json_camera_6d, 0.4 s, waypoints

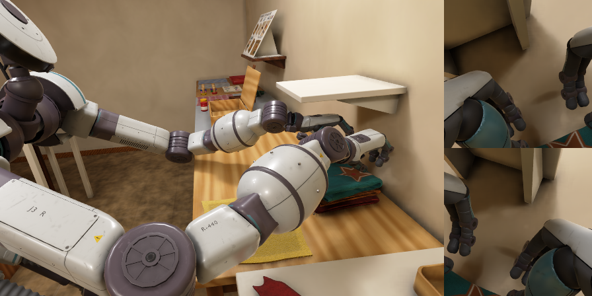R 428 43 757, 51 57 64, 78 -63 -7, 18, tips 22 38 153, 30 76 154, 6 76 154. L 403 -1 862, 63 76 18, -78 62 7, 14, tips 22 -41 152, 30 -76 154, 5 -76 154. Base. Camera 493, -7 -91 -40
{"right": {"position": [0.428, 0.043, 0.757], "rotation": [-0.363, -0.532, 0.765, 0.778, -0.625, -0.065], "gripper": 0.018, "thumb": [0.022, 0.038, 0.153], "index": [0.030, 0.076, 0.154], "middle": [0.006, 0.076, 0.154]}, "left": {"position": [0.403, -0.001, 0.862], "rotation": [0.053, 0.184, -0.982, -0.778, 0.624, 0.075], "gripper": 0.014, "thumb": [0.022, -0.041, 0.152], "index": [0.030, -0.076, 0.154], "middle": [0.005, -0.076, 0.154]}, "base": [0.000, 0.000, 0.000]}

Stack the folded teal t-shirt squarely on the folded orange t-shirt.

{"right": {"position": [0.431, 0.041, 0.757], "rotation": [-0.371, -0.530, 0.763, 0.756, -0.649, -0.084], "gripper": 0.000, "thumb": [0.022, 0.048, 0.151], "index": [0.030, 0.070, 0.154], "middle": [0.006, 0.072, 0.153]}, "left": {"position": [0.407, -0.004, 0.861], "rotation": [0.046, 0.183, -0.982, -0.756, 0.649, 0.086], "gripper": 0.013, "thumb": [0.022, -0.041, 0.153], "index": [0.030, -0.075, 0.154], "middle": [0.006, -0.074, 0.154]}, "base": [0.000, 0.000, 0.000]}
